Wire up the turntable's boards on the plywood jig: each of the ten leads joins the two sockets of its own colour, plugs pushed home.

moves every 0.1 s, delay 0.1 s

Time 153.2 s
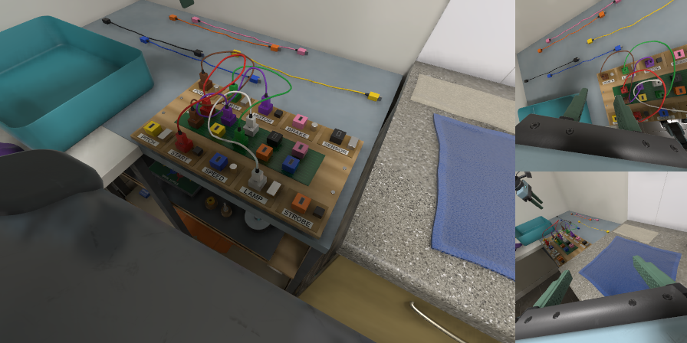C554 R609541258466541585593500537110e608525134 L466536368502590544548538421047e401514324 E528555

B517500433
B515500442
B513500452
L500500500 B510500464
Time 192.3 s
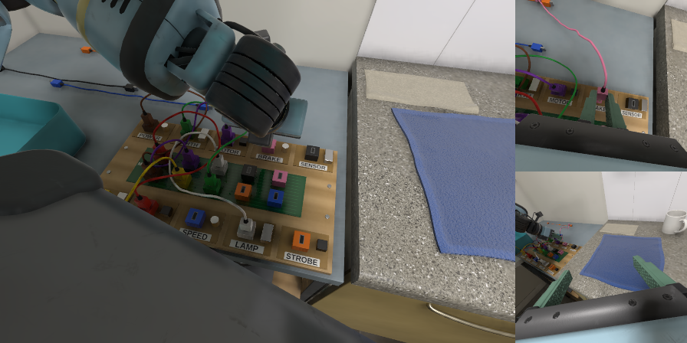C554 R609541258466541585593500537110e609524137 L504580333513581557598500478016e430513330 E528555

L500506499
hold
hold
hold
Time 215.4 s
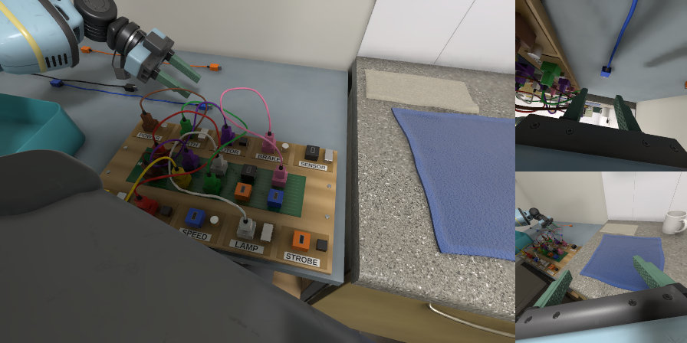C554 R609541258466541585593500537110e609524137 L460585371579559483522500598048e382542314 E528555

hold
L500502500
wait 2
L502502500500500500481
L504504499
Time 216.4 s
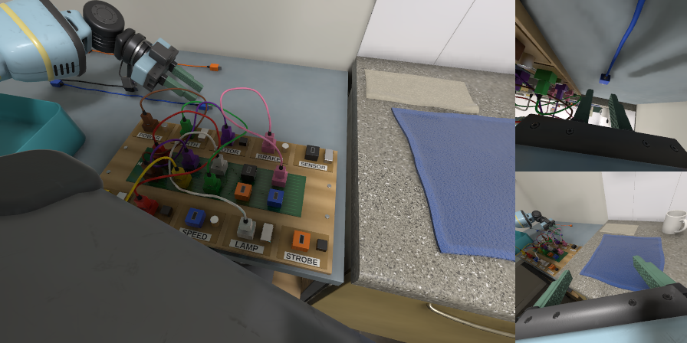C554 R609541258466541585593500537110e609524137 L463590371579559483521500598029e383544315 E528555

L504512500
L503512500
L502509500
L501505500
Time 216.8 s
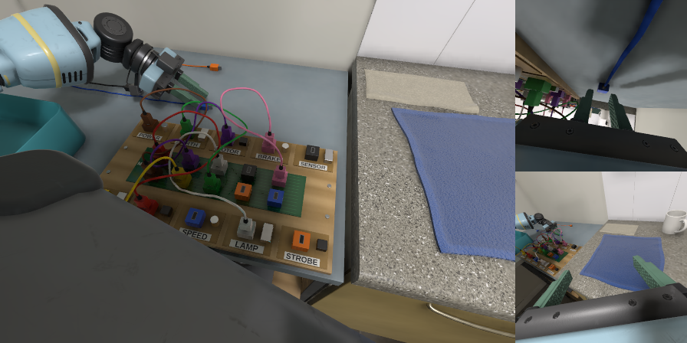C554 R609541258466541585593500537110e609524137 L464595371579559483521500598029e384546315 E528555

hold
hold
L499500500500500500471
hold
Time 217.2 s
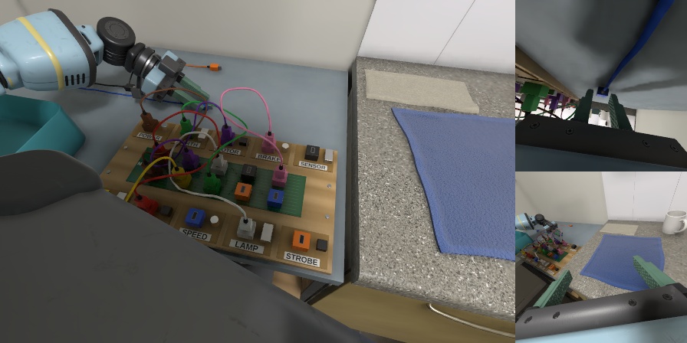C554 R609541258466541585593500537110e609524137 L465595371579559483521500598029e384546315 E528555

hold
hold
hold
hold
L501487500501500504500
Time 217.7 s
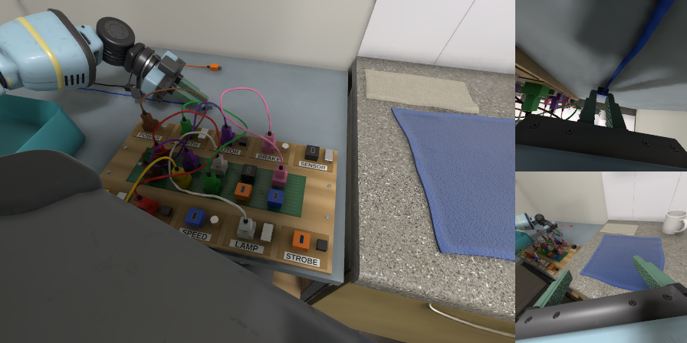C554 R609541258466541585593500537110e609524137 L464595371579559483521500598016e384546315 E528555

L501471499502500510500e499482501
L503455497505502518500
L505447494507506525500
L507446492509512528500
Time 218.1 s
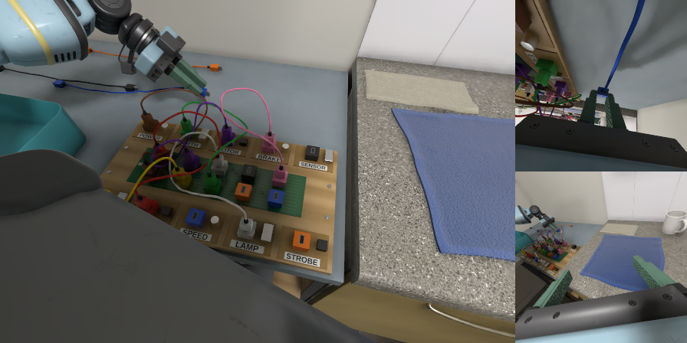C554 R609541258466541585593500537110e609524137 L465582370566573485523499597016e384540316 E528555

L509448490510517529500
L513452485512520528500e537465518
L517453480513522526500e539463515
L520457475514523523500e538465511
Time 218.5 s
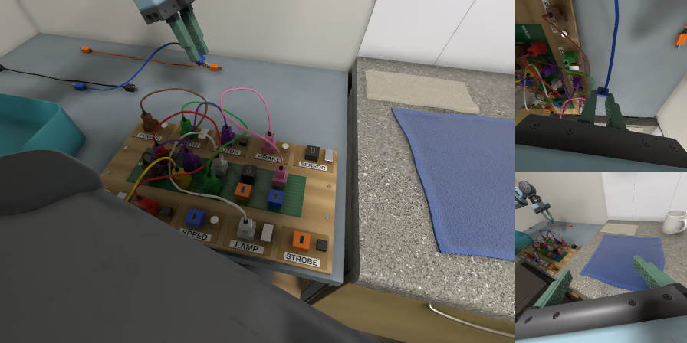C554 R609541258466541585593500537110e609524137 L471558363522597488552499586016e400523324 E528555

L524462470514523520500e536468507
L530470462511525513500e530475504
L535477455507527507500e527479502
L535489451507528505500
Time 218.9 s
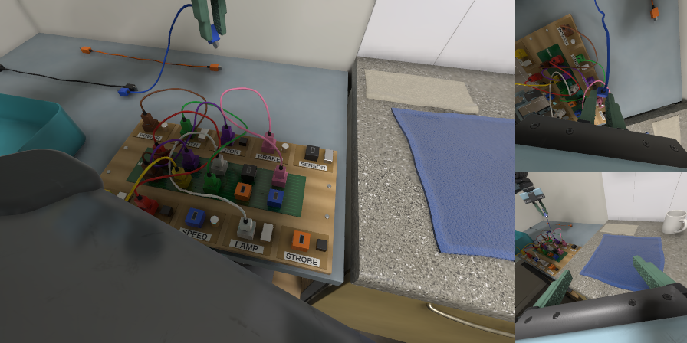C554 R609541258466541585593500537110e609524137 L484544347500600501580500560016e414511326 E528555

L534501449510527506500
L532514450513527506500
L530524452516527506500
L525533454518527504500e531493501
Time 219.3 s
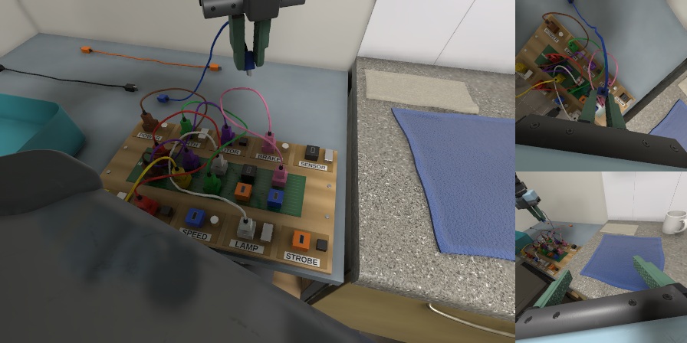C554 R609541258466541585593500537110e609524137 L496547328495598519596500529016e423507327 E528555

L520540458518526502500
L515546462518525500500
L511548466517524499500
L506543473514517498500
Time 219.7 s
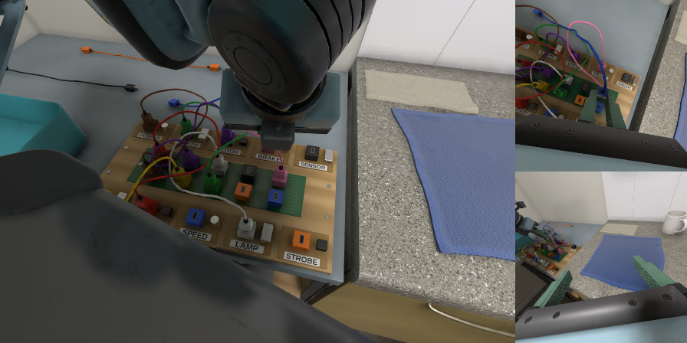C554 R609541258466541585593500537110e609524137 L504565311504589546600501491016e437507328 E528555

L502536480510509498500
L501527487506504498500e526511499
L500520492503501499500e518507499
L499514495
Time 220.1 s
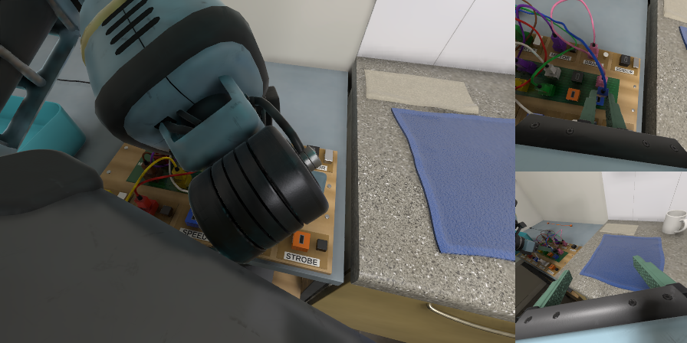C554 R609541258466541585593500537110e609524137 L505580303512581557598500478016e453513329 E528555

L499510496501500500500
L500505498
hold
hold
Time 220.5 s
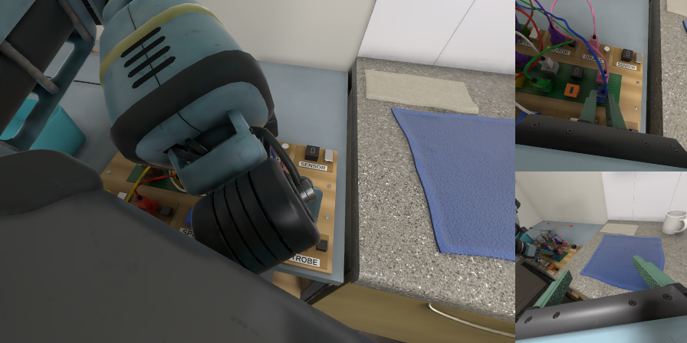C554 R609541258466541585593500537110e609524137 L505583302513581558598501478016e455515329 E528555

hold
L500502500
L500505500499499500500
L500508500499498501500
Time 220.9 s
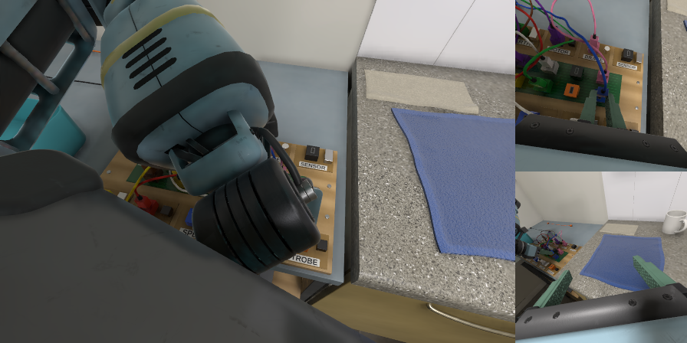C554 R609541258466541585593500537110e609524137 L505584302512581557598501479016e455515329 E528555

L500509500499499501500
L500509500
L500508500499500500500
L500510500
